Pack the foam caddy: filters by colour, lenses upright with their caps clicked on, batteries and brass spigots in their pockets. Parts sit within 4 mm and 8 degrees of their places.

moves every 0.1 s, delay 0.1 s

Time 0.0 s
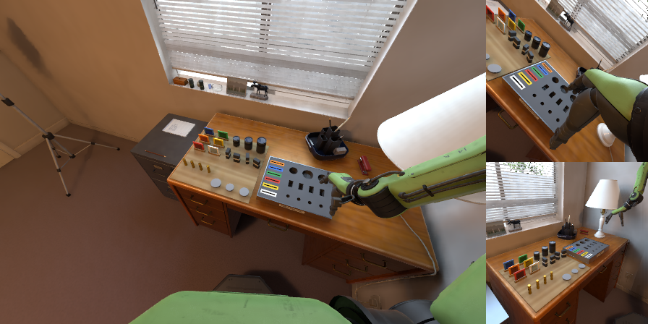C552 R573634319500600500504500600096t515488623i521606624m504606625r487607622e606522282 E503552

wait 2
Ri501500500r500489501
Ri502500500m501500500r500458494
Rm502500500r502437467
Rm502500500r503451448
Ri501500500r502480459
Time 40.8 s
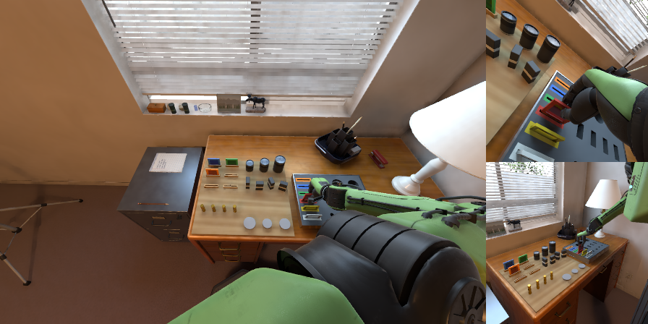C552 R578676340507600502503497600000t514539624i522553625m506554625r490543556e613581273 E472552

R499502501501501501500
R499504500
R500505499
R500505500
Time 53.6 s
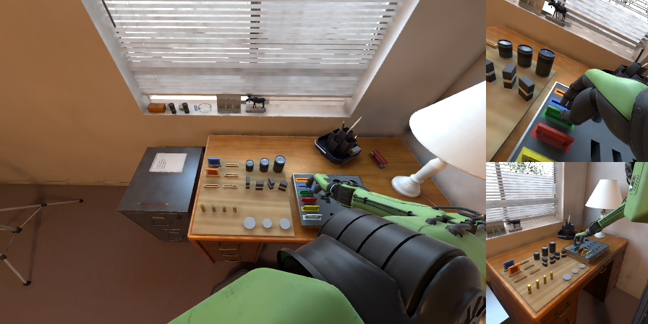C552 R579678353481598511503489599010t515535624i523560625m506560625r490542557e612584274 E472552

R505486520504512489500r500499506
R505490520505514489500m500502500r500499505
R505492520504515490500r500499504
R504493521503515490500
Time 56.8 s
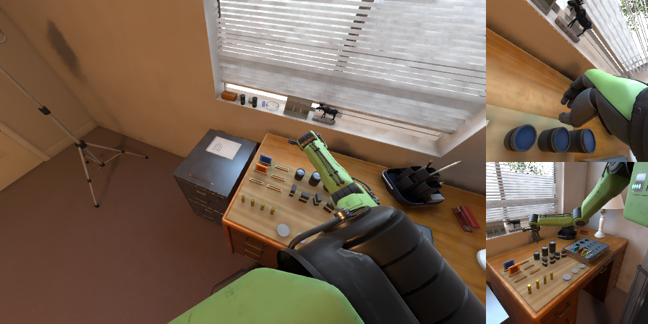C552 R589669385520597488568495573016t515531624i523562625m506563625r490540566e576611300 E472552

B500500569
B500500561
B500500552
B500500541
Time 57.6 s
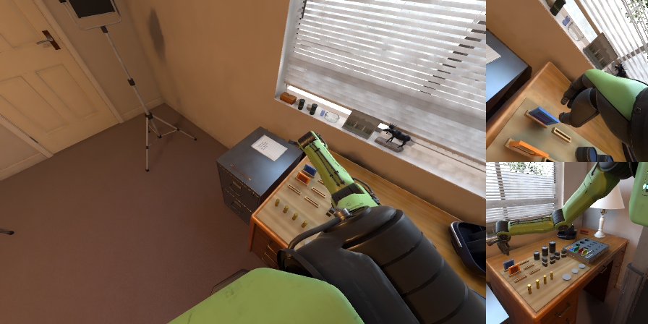C552 R590669385520597488568495573016t515531624i523562625m506563625r490540566e576611300 E472552

hold
hold
hold
R500502500
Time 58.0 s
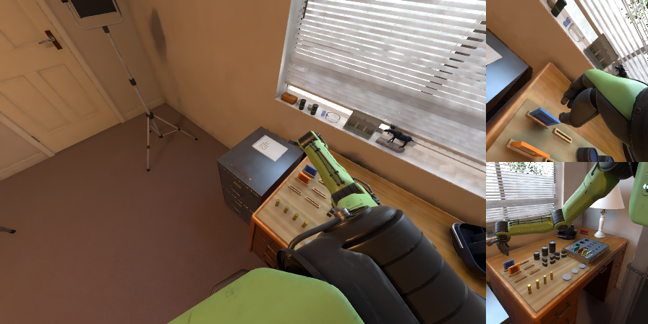C552 R590669385520597488568495573016t515531624i523562625m506563625r490540566e576611300 E472552

R501512499500500501500
R502524498500500503500
R503531498501499504500
R503531499501499504500t500504500i500496500m500496500
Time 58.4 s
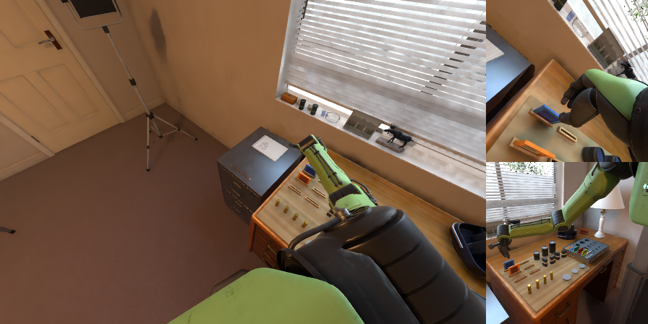C552 R590678385517598489568497573016t515531624i523562625m506563625r490540566e573612300 E472552

R502525499500500503500t500505500i500495500m500495500
R500518500500500503500i500495500m500495500
R500510500t500504500i500494500m500495500
R500503500t500504500i500494500m500495500
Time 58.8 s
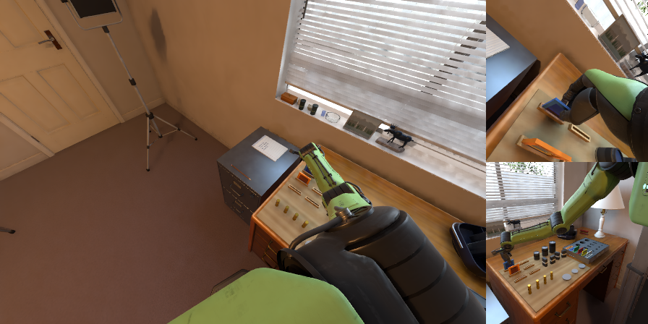C552 R591686385513599488568500573005t515536624i523556626m506557625r490540566e570613302 E472552

Rt500504500i500494500m500495500
Rt500501499i500498499m500499499
Rt501509497i499495498m500497498r500500499
Rt502518493i498492496m500494496r500500497
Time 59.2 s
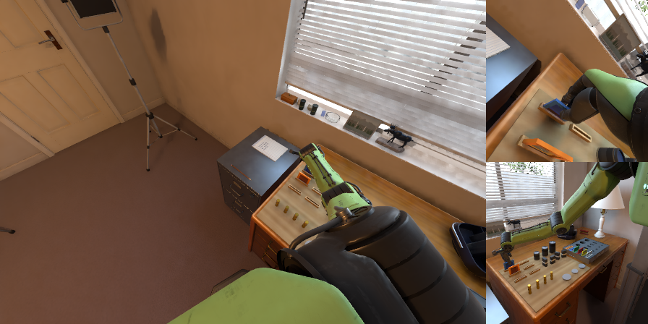C552 R591686385512599489568500573002t515537624i524554626m506554625r490540566e570613302 E472552

Rt503522491i497489495m499491495
Rr500500497
Rm499491496r500500497
hold
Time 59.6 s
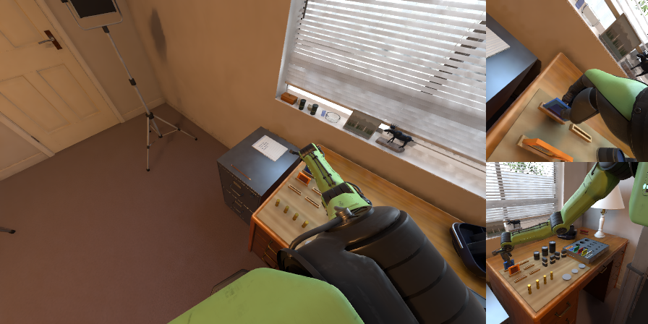C552 R591686385512599489568500573000t515539624i523554626m506554625r490540562e570613302 E472552

Rr500500497
hold
R499499500r500501497
hold
hold
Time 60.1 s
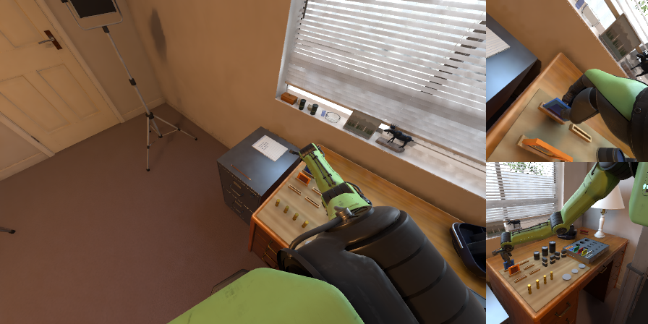C552 R591686385513599489568500573000t515539624i523554626m506554625r490541558e570613302 E472552

Rr500501499
R500496500500500499500
R499488500500500498500
R501479495500500496500
R503473487501498494500
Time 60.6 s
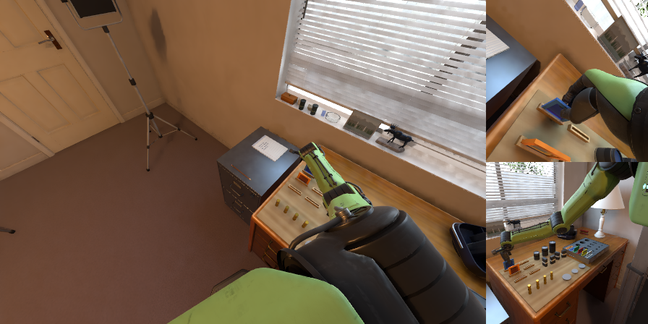C552 R591682385514598489568498573000t515539624i523554626m506554625r490542556e573613299 E472552

R506474478504494492500
R509477470507491492500
R510481464507488493500
R511483462506486494500
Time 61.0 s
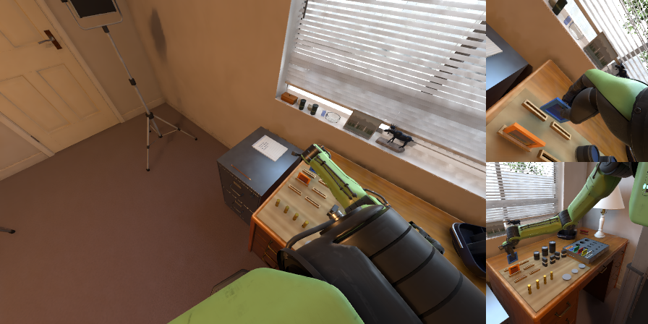C552 R595671375526596498559485579000t515539624i523554626m506554625r490542556e592608284 E472552

R510486462504485495500
R510488462501485496500
R509491463497487496500
R509493464494489495500
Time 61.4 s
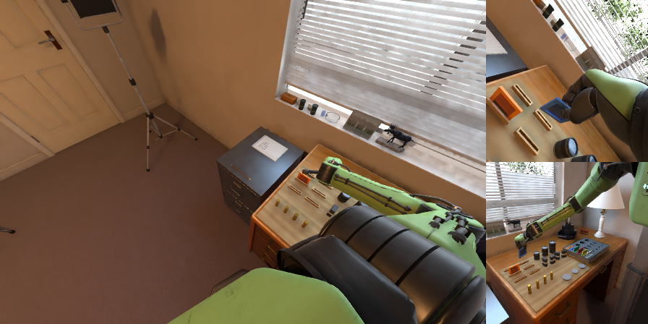C552 R600664359533594509539478589000t515539624i523554626m506554625r490542556e611583279 E472552

R509497467492491494500
R508503470492493495500
R506506476493496496500
R504505486
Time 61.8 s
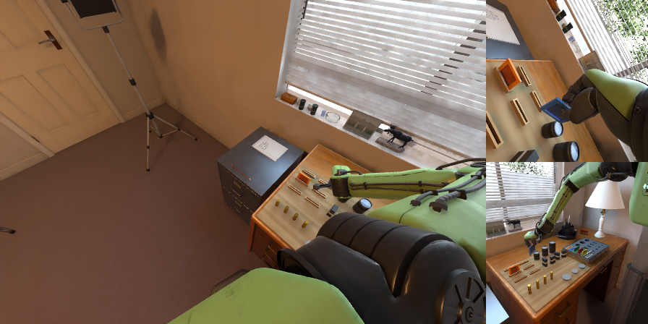C552 R603663346539592504526485595000t515539624i523554626m506554625r490542556e612563290 E472552

hold
hold
hold
R500500500
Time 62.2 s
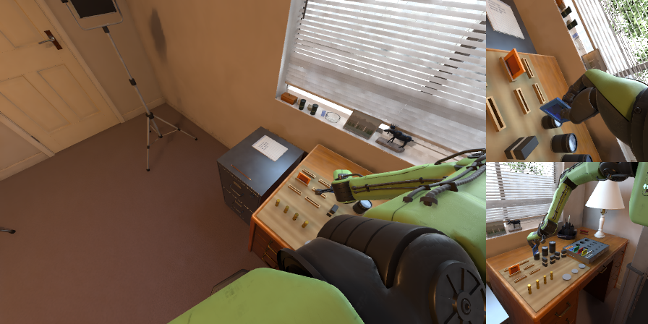C552 R604664343540592502526487596000t515539624i523554626m506554625r490542556e612563290 E472552

hold
B500500494
B500500481
Rt502519492r500501499 B500500466
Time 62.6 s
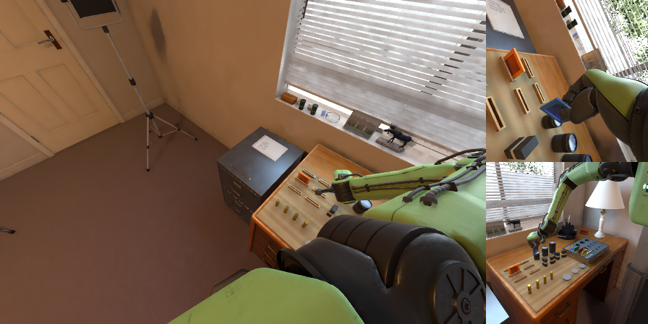C552 R604664343540592502526487596000t515539624i523554626m506554625r490542556e613563288 E472552

R501500499 B500500453
B500500442
R501499499 B500500434
R501499499 B500500429
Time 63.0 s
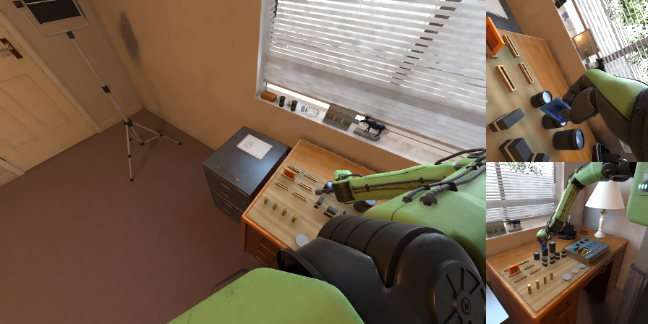C552 R604664343540592502526487596000t514539624i523553625m506554625r490543556e614562288 E472552

B500500426
R500500499500500500500 B500500427
B500500431
B500500438
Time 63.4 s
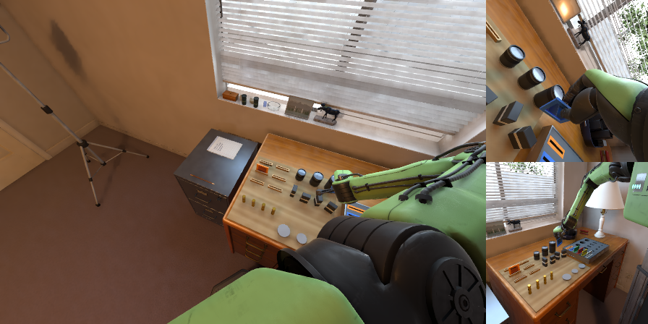C552 R605664343540592502526487596000t514539624i523553625m506554625r490543555e611561292 E472552

B500500447
B500500460
R498500501 B500500473
B500500488
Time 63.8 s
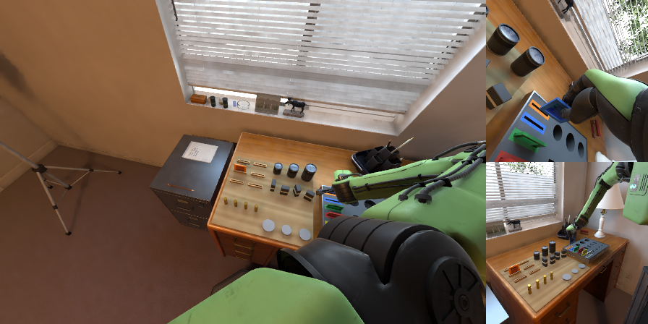C552 R604664343540592502526487596000t514539624i523553625m506554625r490543555e612562291 E472552

hold
R499499501
hold
hold
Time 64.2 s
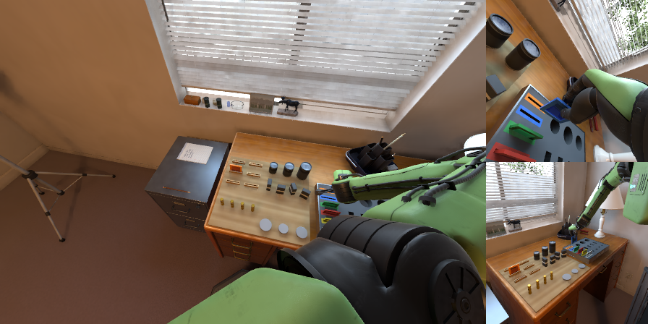C552 R604664343540592502526487596000t514539624i523553625m506554625r490543555e612562290 E472552

hold
R500510501498498505500
R500521502497496511500
R500524502497496513500
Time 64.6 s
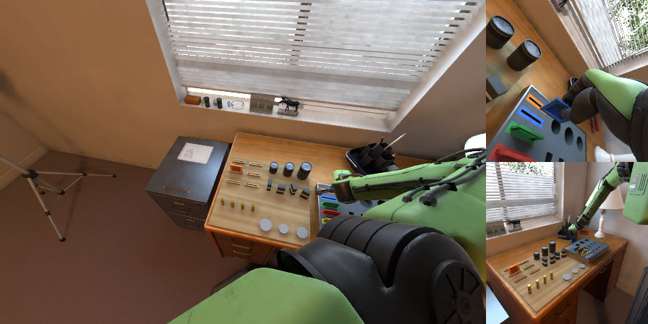C552 R604667343535594501524490596000t514539624i523553625m506554625r490543555e614566286 E472552

R500521502498496512500
R500514502499497508500
R499507501500498504500
R499503501
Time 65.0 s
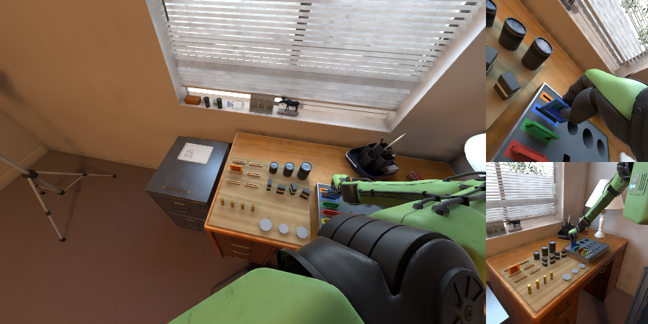C552 R604675344521598500520496598000t514539624i523553625m506554625r490543555e614572280 E472552

hold
hold
hold
hold
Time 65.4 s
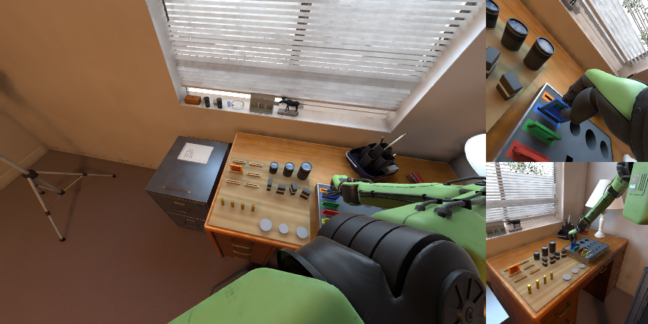C552 R604676344521598500520496598000t514539624i523553625m506554625r490543555e614572279 E472552

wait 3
Rt503519493m499490495
R499501500500500501500
R499502500
R500504500501500501500
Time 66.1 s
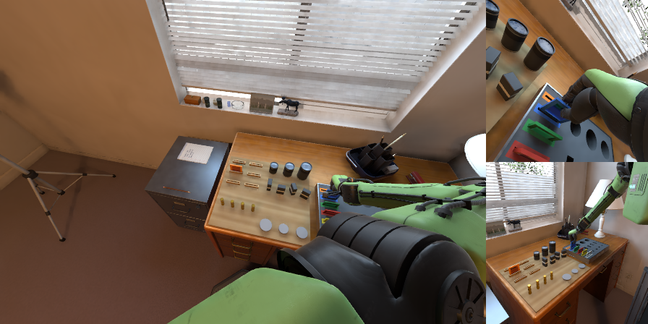C552 R603676344520598500520496598000t514539624i523553625m506554625r490543555e614573279 E472552

R501505500
R500505500501500501500
R500505500
R500505500
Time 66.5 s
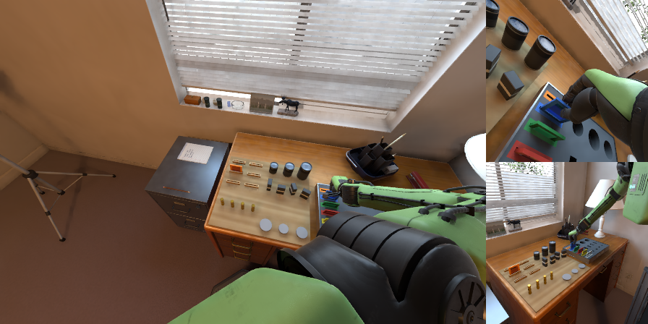C552 R604678344519598501520495598000t514539624i523553625m506554625r490543555e614577276 E472552

R500505500
R499506499
R499506500
R500505500
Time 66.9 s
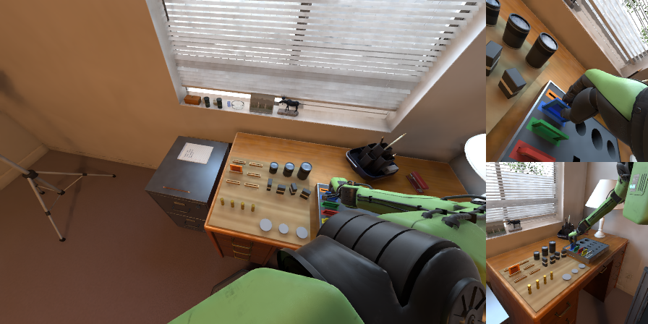C552 R604681344519598501520495598000t514539624i523553625m506554625r490543555e613582273 E472552

R500505500
R499506500
R499506500
R499505500
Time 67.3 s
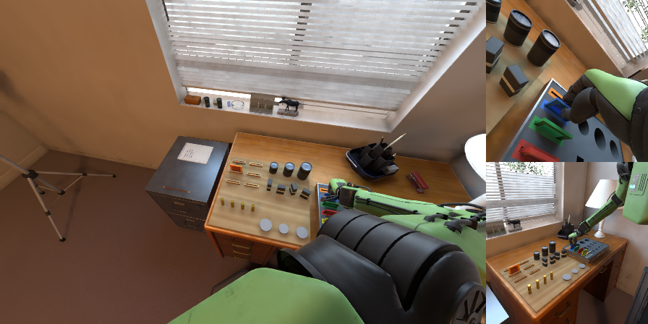C552 R603683344519598501520495598000t514539624i523553625m506554625r490543555e612586270 E472552

R500505500
R500505500
R500504500
hold
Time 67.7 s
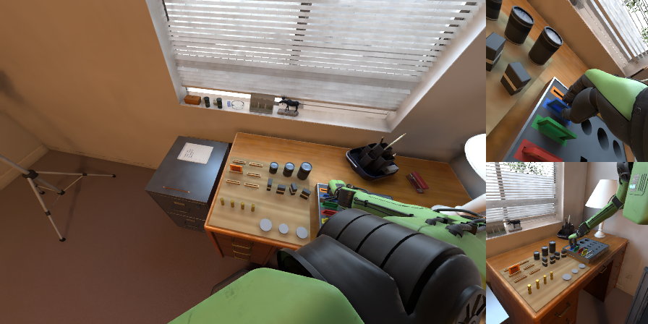C552 R603686344519598501520495598000t514539624i523553625m506554625r490543555e611589269 E472552

hold
Rt502515495i499492497m500493496
R500499500t500505499i500497499m500497499
R500498500t500499500i500501500m500501500
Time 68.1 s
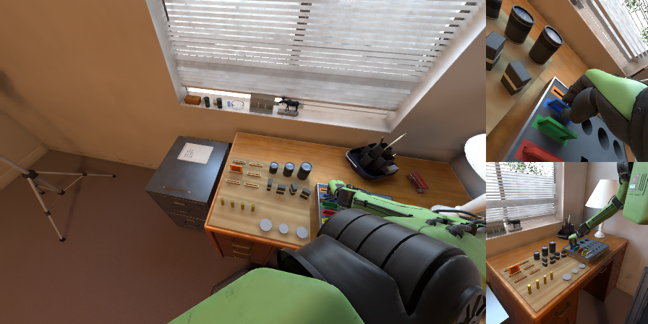C552 R604685344519598501520495598001t514538624i524554626m506554625r490543555e611589269 E472552

R500497500t500498500i499502500m499502500
R500490500t500497500i500503500m500503500
R497482501t500496500i500504500m500504500
R485475506501499499500i500505500m500504500r500498504
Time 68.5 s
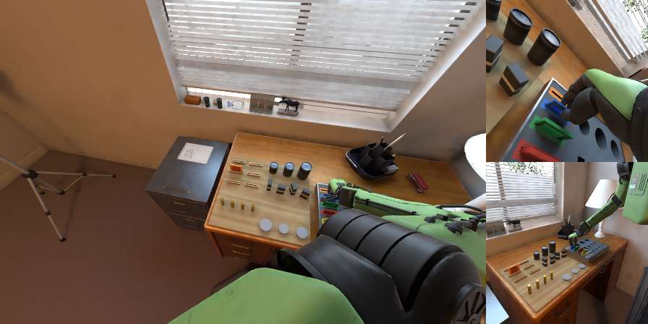C552 R603681344519598501520495598007t514535625i523557626m506557625r490543555e613583272 E472552

R471473511502498499500i500504500m500503500r500499505
R460478515504498502500t501497500i500504500m500504500r500499505
R453485517506498506500t501498500r500499506
R450489518507498509500
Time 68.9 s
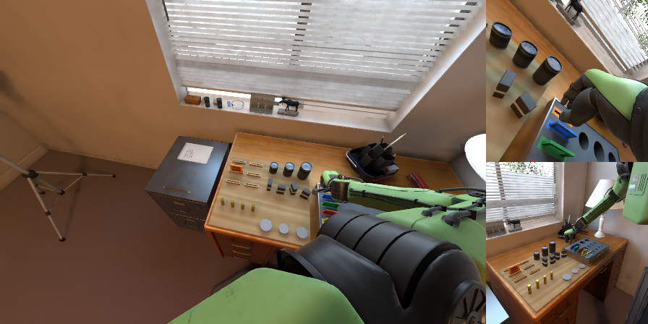C552 R587672350516598508518490598016t515531624i523562626m506562625r490541562e612582276 E472552

R450492519507498510500r500499504
R450494519507498510500
R449495520506499510500
R449496521505500510500
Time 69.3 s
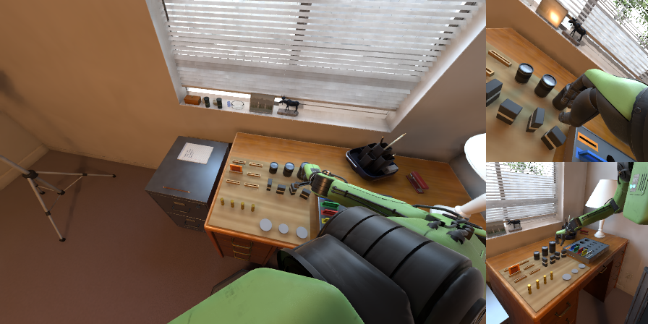C552 R568669357503599516517484597016t515531624i523563626m506563625r490540566e607595272 E472552

R449497521504501510500
R450498520503501509500
R450499520502501509500
R450500521500501508500
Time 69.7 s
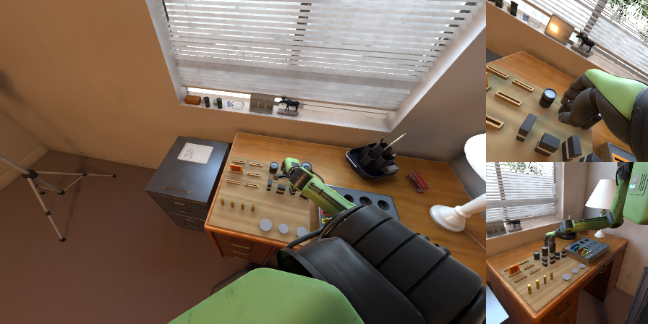C552 R542668367488597522522481596016t515531624i523563626m506563625r490540566e585618272 E472552

R449500521499501508500
R449501520498500507500
R449502520497500507500
R450503520496499507500
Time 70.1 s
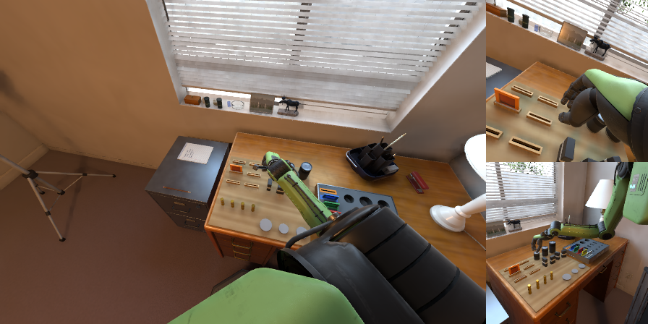C552 R520669376477596519524487596016t515531624i523563626m506563625r490540566e562628279 E472552

R449504521496499506500
R449506521496498506500
R452508519496497505500
R463510514496498504500
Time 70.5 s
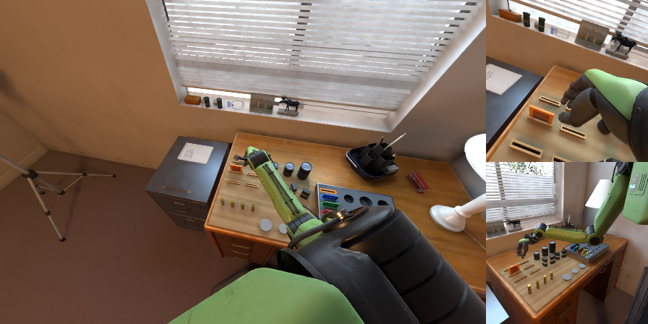C552 R498672385469594512522495597016t515531624i523563626m506563625r490540566e541629288 E472552

R475511509497499503500
R488507505
hold
hold
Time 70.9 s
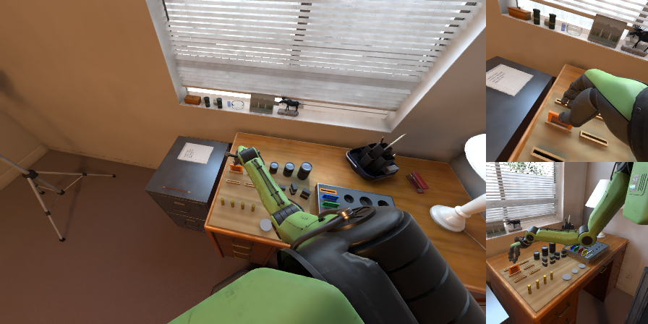C552 R491675387466594508521499598016t515531624i523563626m506563625r490540566e535628292 E472552

hold
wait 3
R501501500
hold
hold
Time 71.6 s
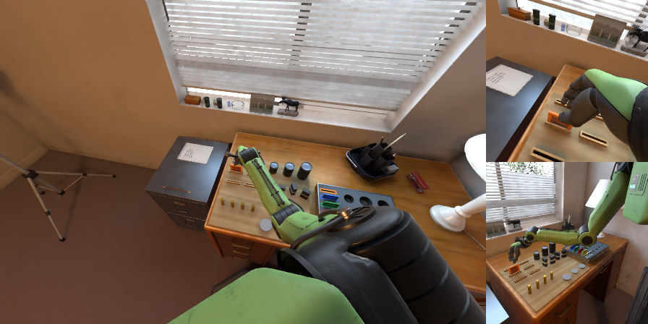C552 R491675387466594509521499598016t515531624i523563626m506563625r490540566e535628292 E472552

hold
R499513500
R499526500499499500500t500505500i501495500m500496500
R499527500i501494500m500495500
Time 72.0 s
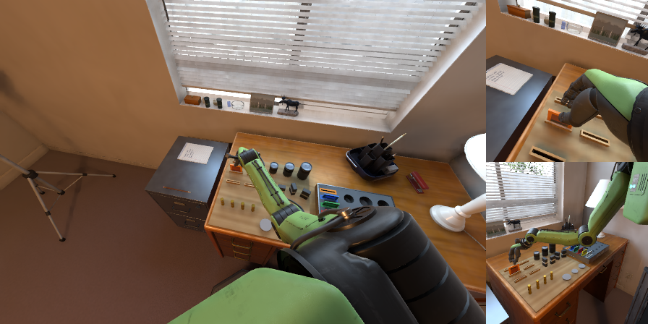C552 R491681387466594508520499598015t515532625i524562626m506562625r490540566e534628292 E472552

R499520501t500505500i500494500m500495500
R499511500t500505500i500494500m500495500
R500504499t500505500i500494500m500495500
R501500500500500500500t500505500i500494499m500495500
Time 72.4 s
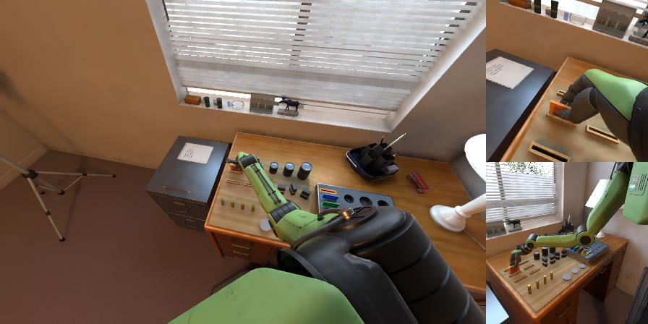C552 R491686387466594507520500598002t515537625i524555626m506555626r490540566e532627293 E472552

Rt500502499i499497499m500499499
R500501500t501511496i498494498m500497498r500500499
Rt502519492i497491496m500493496r500500497
Rt502523490i497488495m499491495
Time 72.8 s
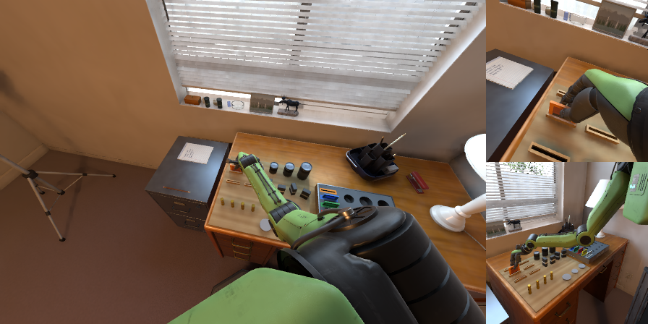C552 R491686387466594507520500598000t515539624i524554626m506554625r490540565e533627293 E472552

Rt502522491r500500497
R500498500t502521491i497487495m499491495r500500497
R500491500
R502483499501501500500r500500497
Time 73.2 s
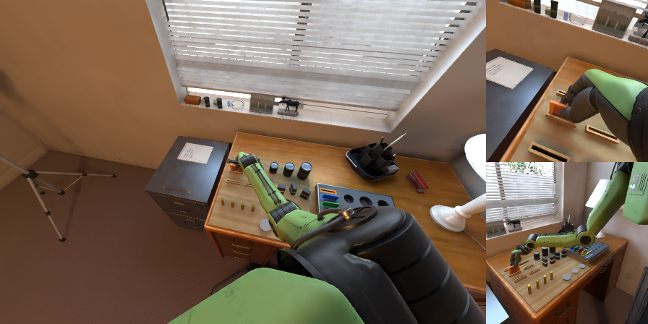C552 R491685387466594507520500598000t515539624i525553626m506554625r490540561e533627293 E472552

R514475495503502500500
R527471491506503500500i496488495r500501497
R540476487509503500500
R547484485510503501500
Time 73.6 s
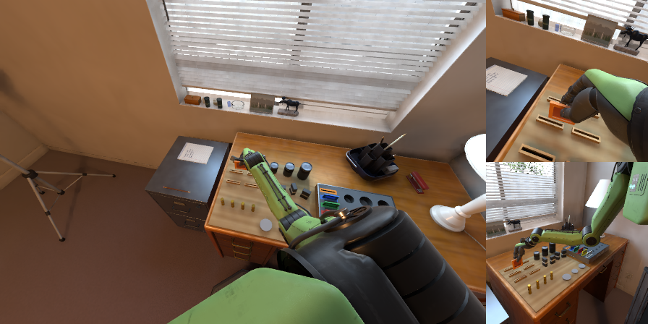C552 R502674384466593517524491597000t515539624i524553626m506554625r490541557e545630286 E472552

R551490483511502501500r500501499
R551492484510501502500
R552494484509500502500
R552495484507498502500r500501499
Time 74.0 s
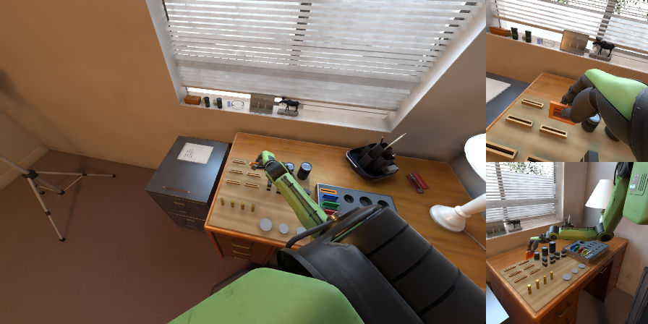C552 R524670378465588531526478594000t515539624i523553626m506554625r490542557e570626275 E472552

R552496484505497502500
R552497485503496501500
R553498485500495501500
R553498485498494501500
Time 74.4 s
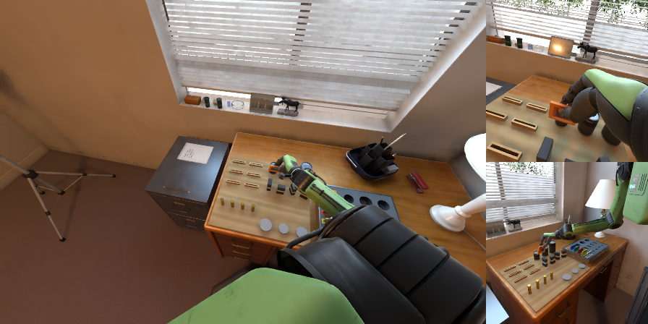C552 R547668371461586532521474594000t515539624i523553626m506554625r490543556e595610271 E472552

R552499486495494500500
R552500486493494499500
R552501486491495499500
R551502487490496499500
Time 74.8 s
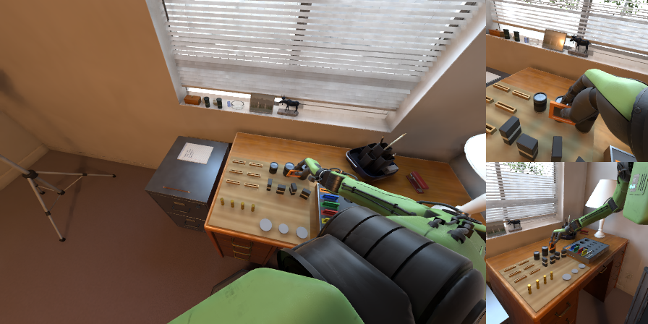C552 R569668365459589520512483598000t515539624i523553626m506554625r490543556e609588276 E472552

R552503487490498499500
R552504486490499499500
R552505485491502498500
R549507485493504497500
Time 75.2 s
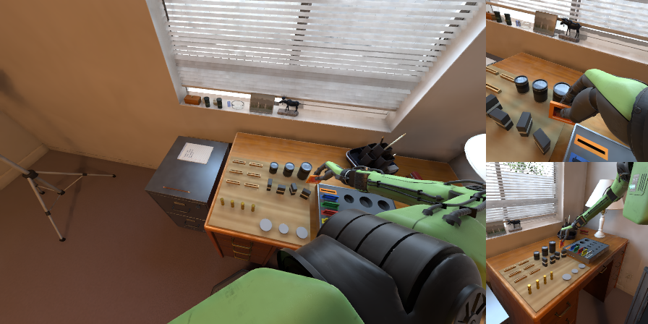C552 R592670359460591507511497599000t515539624i523553626m506554625r490543556e613576280 E472552

R541509487496506496500
R531511489498507496500
R518510493500506497500
R507507497501504498500
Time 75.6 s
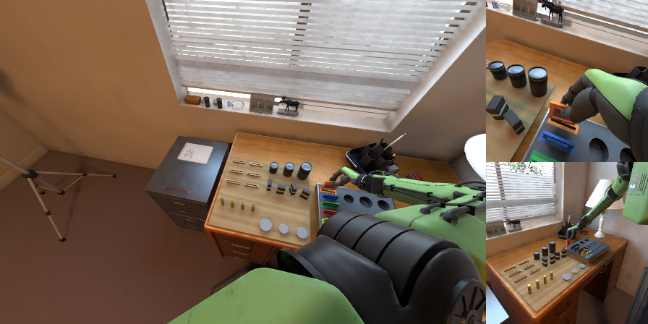C552 R606675354465593507520500598000t515539624i523553626m506554625r490543556e613577278 E472552

R501503499
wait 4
R499500500
hold
hold
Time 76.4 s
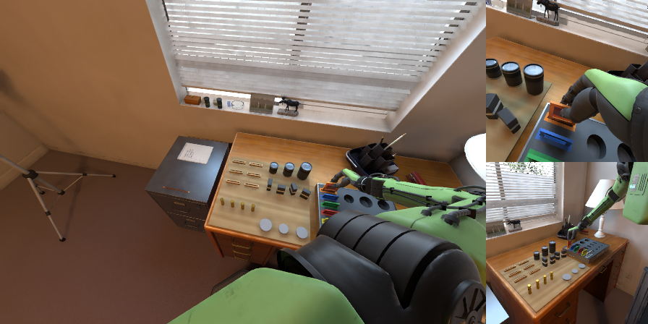C552 R606676354465594508521500598000t515539624i523553626m506554625r490543556e613578277 E472552

hold
R499500499500502501500
R499501499499504502500
R499502499500504502500
R500504499501502501500
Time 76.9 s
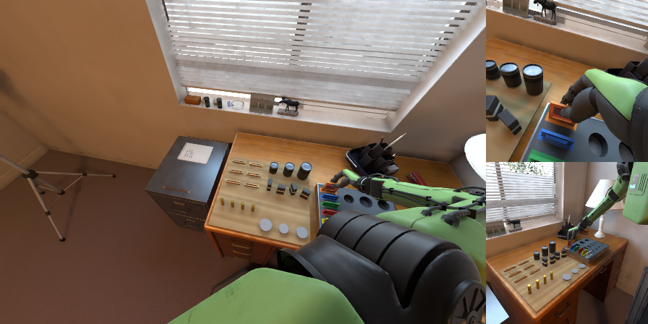C552 R606676354464593509525501597000t515539624i523553626m506554625r490543556e613579277 E472552

R500505499502501500500
R499505499502500499500
R499505499502500499500
R500500500500500500500
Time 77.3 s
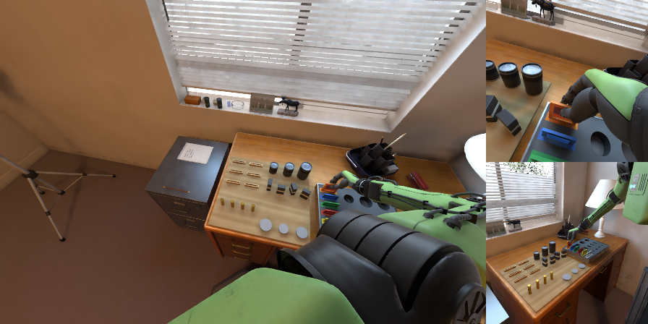C552 R606678354464593512526498597000t515540624i524554626m506554625r490543556e612582275 E472552

hold
hold
hold
hold
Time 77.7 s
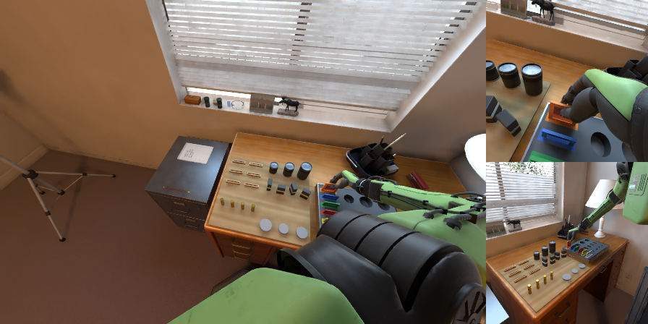C552 R606678354464593511526499597000t515540624i523554626m506555625r490543556e612581275 E472552

hold
R501497500499500500500
R501494501498499500500t503520492
R500495501
